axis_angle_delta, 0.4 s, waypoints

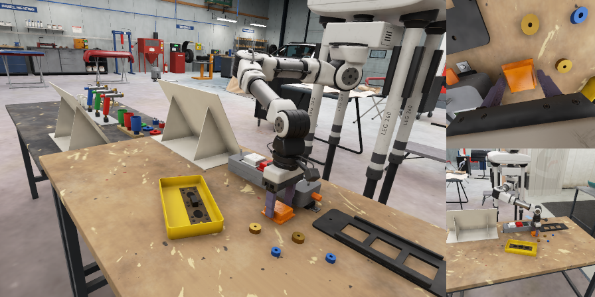R 712 130 30, 0 0 -100, 100 2 0, 67. Base. Camera 1222 463 407, -63 -69 -36, -75 65 6

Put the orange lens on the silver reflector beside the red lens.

position: 0.0 0.0 0.0; rotation: -0.53 -0.49 0.70 0.1; gripper: 4.5
base: 0.0 0.0 0.0
